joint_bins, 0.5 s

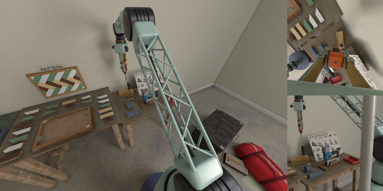R joints -5 52 51 0 77 -53, 1032 87 415, -1 0 -100, 84 -54 -1, 41. Torso joints 150. Base. Head -18 41. Camera 61 185 867, 72 -23 -66, -30 -95 0

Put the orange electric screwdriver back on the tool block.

121 170 56 128 159 83 46 128 128 128 128 128 128
